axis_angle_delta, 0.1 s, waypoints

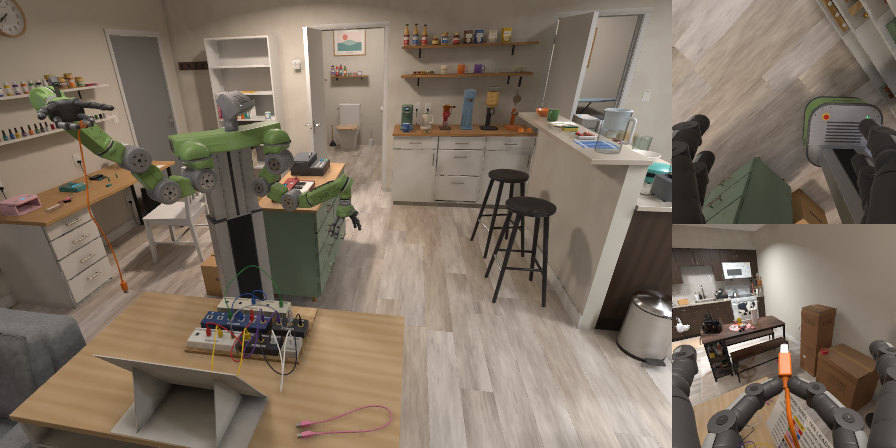R 442 -579 1629, 97 22 -14, 22 -98 0, 126, tips 18 -84 143, 18 82 143, -18 10 146, -18 -8 146. L 362 383 946, 0 0 -100, 0 -100 0, 126, tips 18 74 147, 18 -74 147, -18 -74 147, -18 74 147. Base. Camera 1699 -618 1775, -74 52 -43, 59 81 -4

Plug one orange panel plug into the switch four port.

right position: 0.1 0.2 0.0; rotation: -0.84 -0.50 0.20 0.6; gripper: 12.6; thumb: 0.0 0.0 0.0; index: 0.0 -0.1 0.1; middle: 0.0 -1.6 -0.8; ring: 0.0 1.5 -0.8
left position: 0.1 0.1 -0.1; rotation: -0.94 0.04 -0.33 0.1
base: -6.3 -8.4 0.0
